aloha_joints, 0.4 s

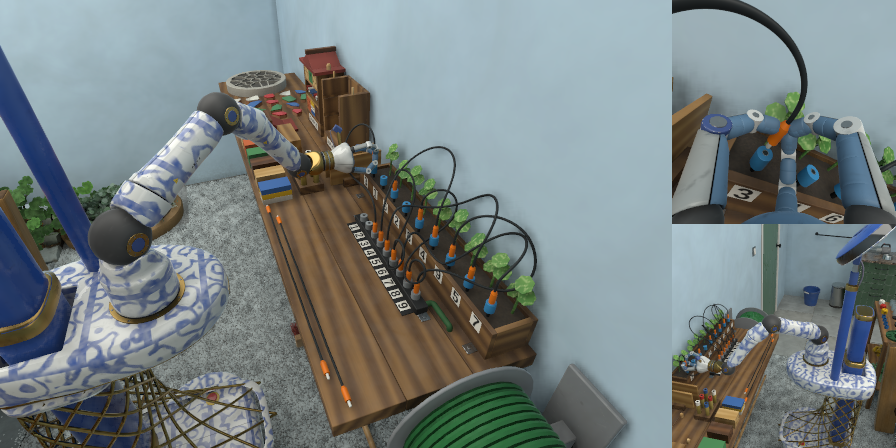R joints -40 59 -7 83 46 -56 68, 746 310 159, 100 0 -4, 0 -100 2, 7, tips 0 -13 132, 8 8 131, -3 9 131. Torso joints 521. Base. Camera 278 -726 750, 24 76 -61, 95 -32 -3
[-0.700, 1.037, -0.121, 1.451, 0.798, -0.969, 1.180, 0.05, 0.000, -0.013, 0.132, 0.008, 0.008, 0.131, -0.003, 0.009, 0.131, 0.521, 0.000, 0.000, 0.000]

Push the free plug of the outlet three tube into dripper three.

[-0.695, 1.059, -0.120, 1.450, 0.782, -0.990, 1.210, 0.04, 0.000, 0.005, 0.119, -0.012, -0.007, 0.112, 0.013, -0.007, 0.111, 0.521, 0.000, 0.000, 0.000]
